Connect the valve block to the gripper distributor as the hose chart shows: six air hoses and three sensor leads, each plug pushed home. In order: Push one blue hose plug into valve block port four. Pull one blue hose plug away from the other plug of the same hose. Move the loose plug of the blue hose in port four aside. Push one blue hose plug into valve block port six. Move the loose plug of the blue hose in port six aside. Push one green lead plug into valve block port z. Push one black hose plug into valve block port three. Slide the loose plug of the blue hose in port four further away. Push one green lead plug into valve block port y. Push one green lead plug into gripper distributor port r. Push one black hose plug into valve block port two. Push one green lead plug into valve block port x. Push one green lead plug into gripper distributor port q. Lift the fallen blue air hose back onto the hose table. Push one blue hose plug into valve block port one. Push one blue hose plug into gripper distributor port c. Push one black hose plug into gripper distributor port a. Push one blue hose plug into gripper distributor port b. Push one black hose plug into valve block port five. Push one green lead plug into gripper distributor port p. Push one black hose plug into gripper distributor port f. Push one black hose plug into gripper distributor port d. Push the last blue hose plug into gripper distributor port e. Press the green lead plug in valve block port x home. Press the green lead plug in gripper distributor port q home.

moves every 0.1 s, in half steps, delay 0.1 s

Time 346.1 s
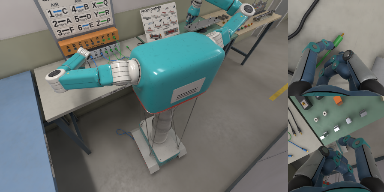C551 R586619526485598514570521432000t500518596i515500623m500484567r485500623e655587483 L377680439450586492415450486000t500482596i515500623m500516567r485500623e397623373

L500524498
L500520498
L500516498
hold
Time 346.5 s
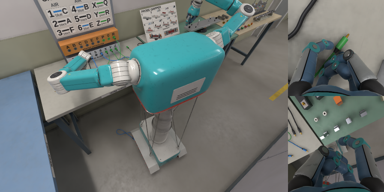C551 R586619526485598514570521432000t500518596i515500623m500484567r485500623e655587483 L377684439450586492415449486000t500482596i515500623m500516567r485500623e398625373

L502510500500500498500r500500501
hold
Li501500501
Li493500500r507500500
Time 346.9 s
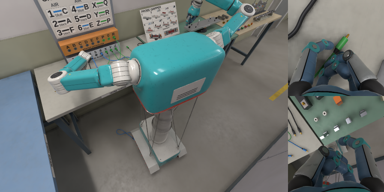C551 R586619526485598514570521432000t500518595i515500623m500484567r485500623e655587483 L377684439450586492415449486000t500482596i515500623m500516568r486500623e398625373

Li489500496r512500495
Lr511500496
Li497500499r504500498
Li502499502r499500501
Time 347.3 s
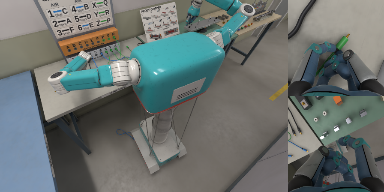C551 R586619526485598514570521432000t500518596i515500623m500484567r485500623e655587483 L377685439450586492415449486000t500482596i509500621m500516567r492500621e398625373

Li503499502r498499502
Li505499503r496499502
hold
hold
hold
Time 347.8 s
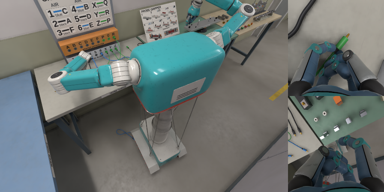C551 R586619526485598514570521432000t500518595i515500623m500484567r485500623e655587483 L377685439450586492415449486000t500482596i509500622m500516568r491500622e398625373

Li490500496r509500496
Li486500491r514500491
hold
Li488500492
hold
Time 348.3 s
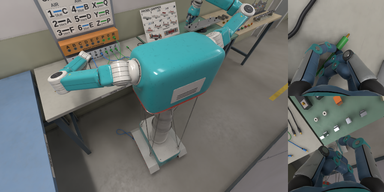C551 R586619526485598514570521432000t500518596i515500623m500484567r485500623e655587483 L377685439450586492415449486000t500482596i509500621m500516568r492500621e398625373

Lr512500493
L502506498i488500493
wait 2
L504500498
L508494499
L512484501
L516476503
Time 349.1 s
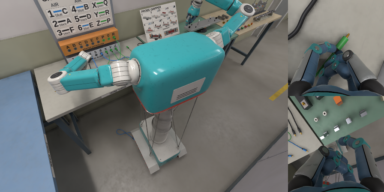C551 R586619526485598514570521432000t500518596i515500623m500484567r485500623e655587483 L378685439451587492415450486000t500482596i508500621m500516568r492500621e398625373

L514476501
L508482499i487500492
L504490500
hold
